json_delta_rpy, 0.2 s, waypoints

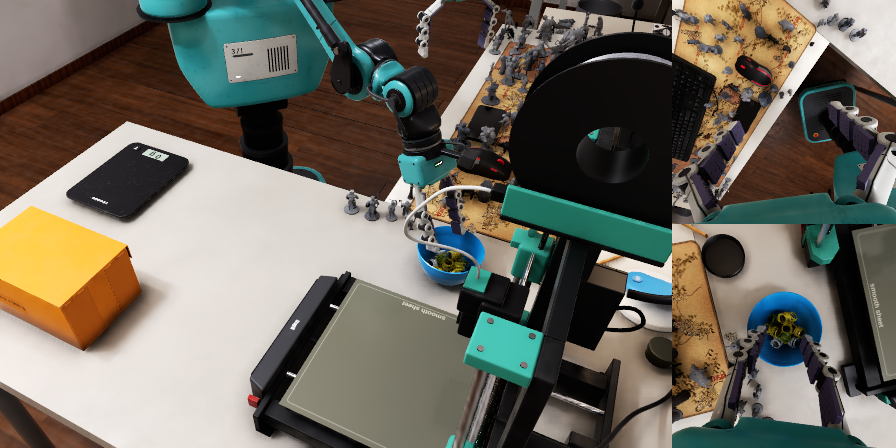R 763 172 86, 36 18 -92, 35 -94 -4, 52. L 472 311 269, 0 0 -100, 0 -100 0, 116. Camera 1365 -226 759, -69 23 -68, 32 95 0

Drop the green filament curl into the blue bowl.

{"right": {"position": {"x": -2.0, "y": -0.3, "z": 5.0}}, "left": {"position": {"x": 0.1, "y": 0.0, "z": 0.0}, "rotation": {"roll": 0.1, "pitch": -0.1, "yaw": 0.0}}}
